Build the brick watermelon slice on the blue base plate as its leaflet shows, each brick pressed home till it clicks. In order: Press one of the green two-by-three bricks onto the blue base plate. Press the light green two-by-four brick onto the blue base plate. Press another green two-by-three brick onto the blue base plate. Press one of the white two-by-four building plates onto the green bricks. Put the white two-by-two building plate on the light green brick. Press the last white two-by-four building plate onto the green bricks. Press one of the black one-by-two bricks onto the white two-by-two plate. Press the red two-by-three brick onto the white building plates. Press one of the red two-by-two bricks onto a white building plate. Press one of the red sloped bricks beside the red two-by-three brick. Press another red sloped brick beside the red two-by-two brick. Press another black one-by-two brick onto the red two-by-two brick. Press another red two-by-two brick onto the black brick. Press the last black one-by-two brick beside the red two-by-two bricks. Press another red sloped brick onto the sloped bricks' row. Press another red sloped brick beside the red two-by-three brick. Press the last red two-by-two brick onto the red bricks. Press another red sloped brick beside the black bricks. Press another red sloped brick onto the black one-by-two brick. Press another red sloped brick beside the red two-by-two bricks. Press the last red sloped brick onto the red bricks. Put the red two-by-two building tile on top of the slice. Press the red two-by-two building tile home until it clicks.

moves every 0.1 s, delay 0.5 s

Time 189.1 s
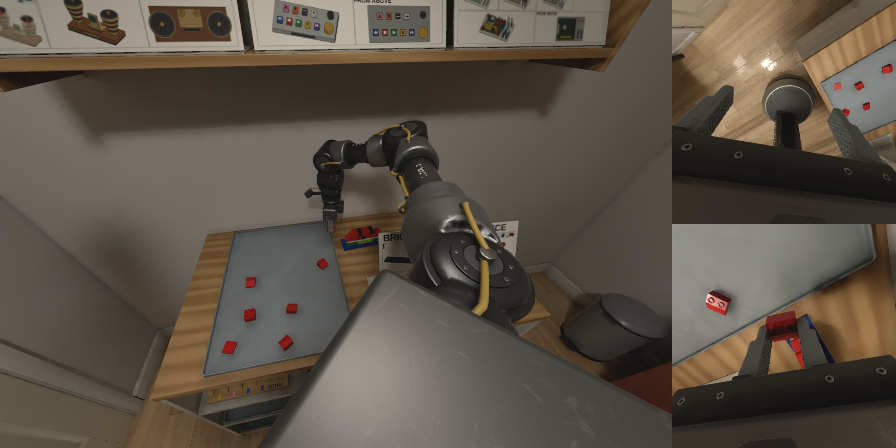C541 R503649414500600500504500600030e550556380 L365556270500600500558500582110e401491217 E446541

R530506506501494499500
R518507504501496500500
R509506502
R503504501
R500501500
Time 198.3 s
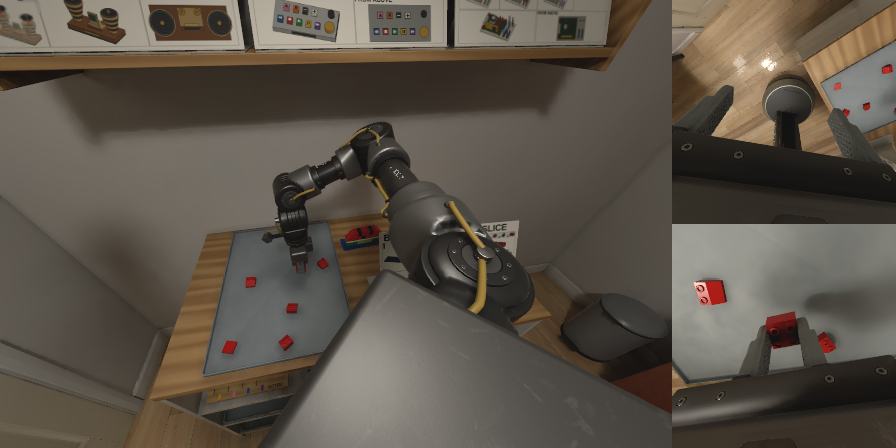C541 R477652373500600500475500597030e531556381 L365556270500600500558500582110e401491217 E446541

R549498543e531498492
R548499542
R545500539
R540502534
R531504527
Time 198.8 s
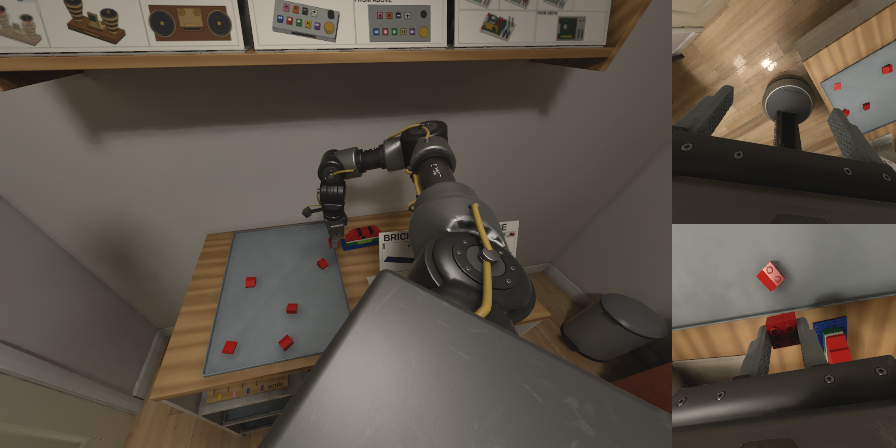C541 R503648396500600500475500597030e556555379 L365556270500600500558500582110e401491217 E446541

R521507519500499499500
R513508512
R506506506
R501503502501500500500
hold
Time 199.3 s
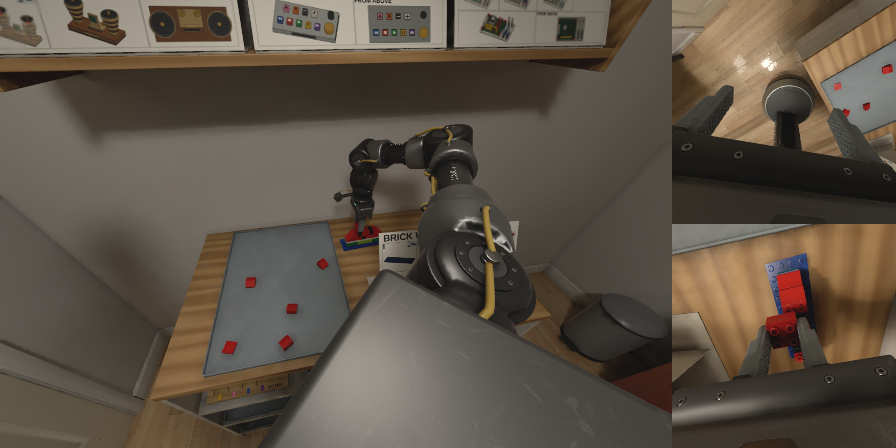C541 R526649416499600499476500597030e565556376 L365557270500600500558500582110e401491217 E446541

hold
hold
hold
R501503499
R501505499500501500500
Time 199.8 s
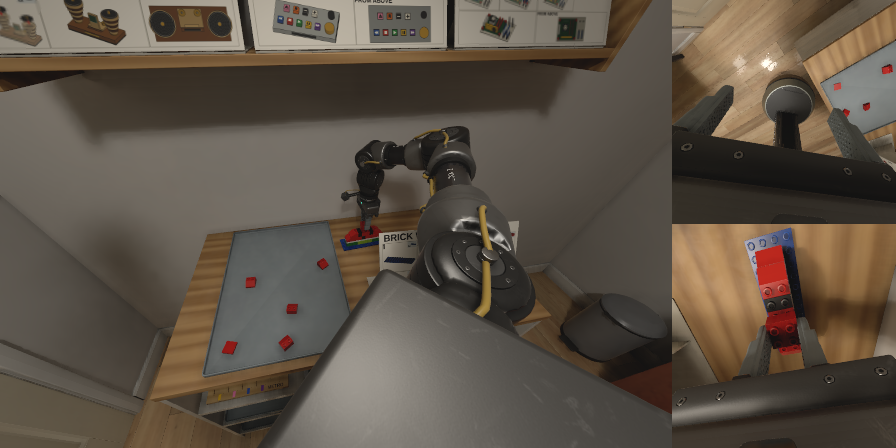C541 R529652419500600500475500597030e565557377 L365557270500600500558500582110e401491217 E446541

R501505499
R500504500
R500503500
R500504500
R500508500
R500511499
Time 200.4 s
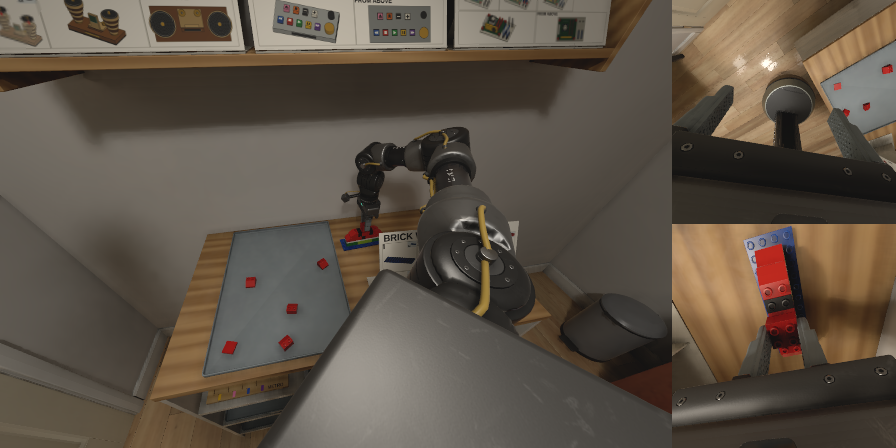C541 R530654419500600500475500597030e564558377 L365557270500600500558500582110e401491217 E446541

R500511499
hold
hold
R500504499
R500499499499500500516
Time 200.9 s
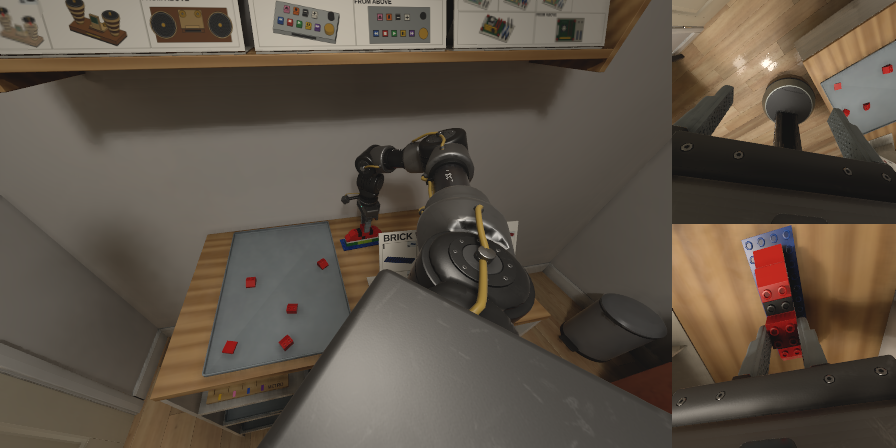C541 R530656420500600501475499597030e564559378 L365557270500600500558500582110e401491218 E446541

hold
R500500499
R500500499
R500497500
R500492501
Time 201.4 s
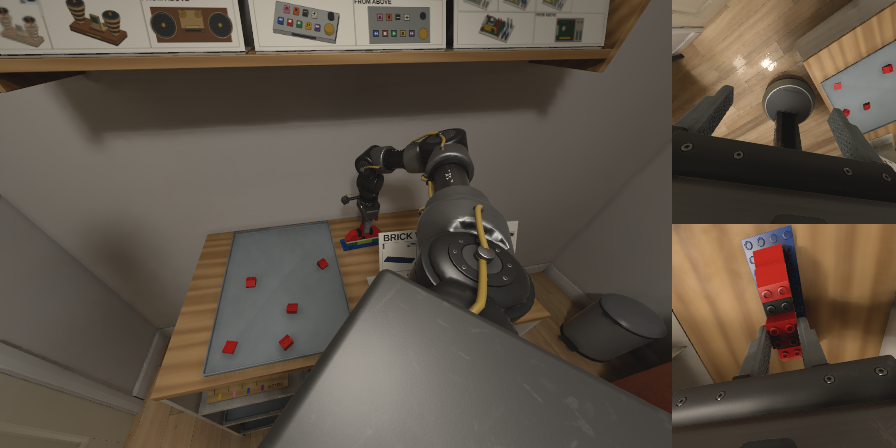C541 R530655419500600500475500597030e564558377 L365557270500600500558500582110e401491217 E446541

R500487500
R499481499500501500500
R497478497500503500500
R489484490500508500500
R478493482500516500500e497495501 Le500501500
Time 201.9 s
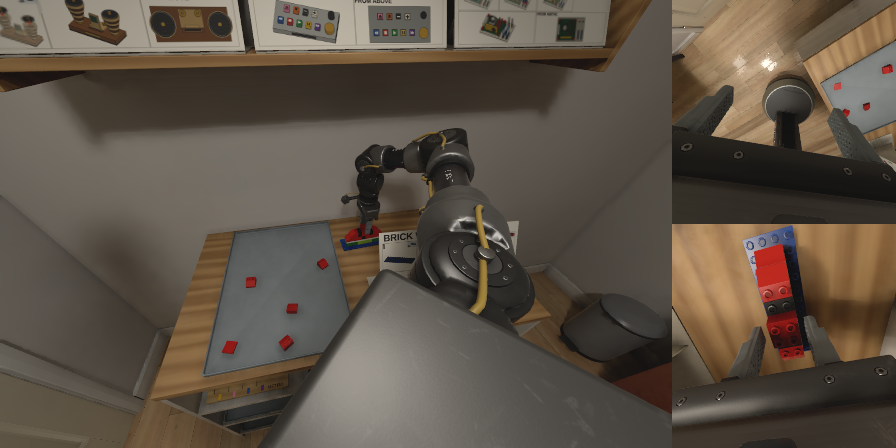C541 R530654419500600500475500597046e564558377 L365557270500600500558500582110e401491217 E446541

R465499473500525500500e489496502
R455500466500532500500e482498504
R450502461499537500500e476499507
R449507460499538500500
R452526462500535500500
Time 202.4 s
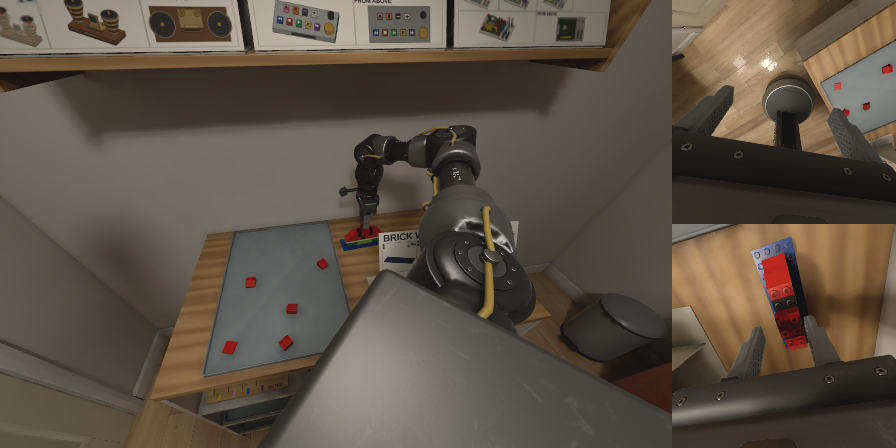C541 R524646415500600500488500599046e566555376 L365556270500600500558500582110e401491217 E446541

R457544466500532501500
R467543473499525501500
R476531482499518501500
R486516490500511501500
R494506494500505500500
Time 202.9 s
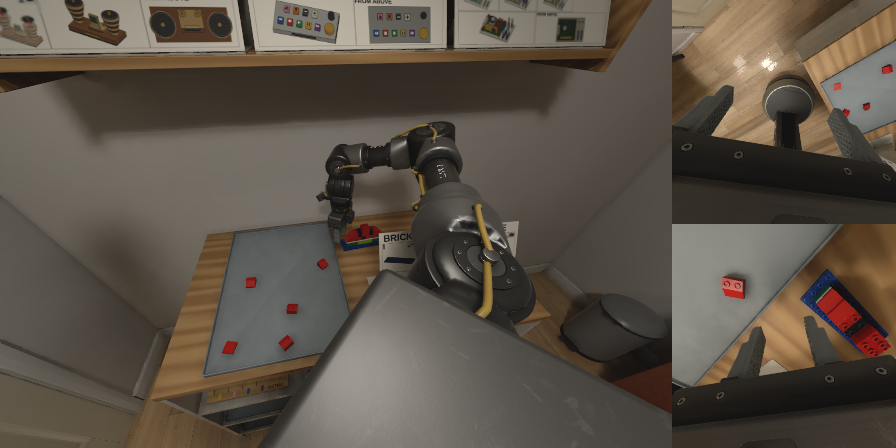C541 R499651396501600501550499587046e552557380 L365557270500600500558500582110e401491217 E446541

hold
hold
hold
hold
R500506500
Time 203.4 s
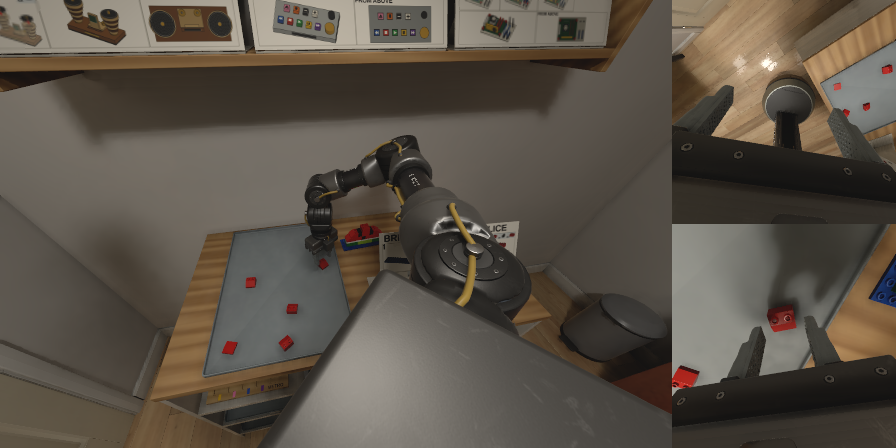C541 R488665386500600500573500568046e540564381 L365557270500600500558500582110e401491217 E446541

R501512500
R501514500
R500511500e496502500
R500507500
R500504500500500501460
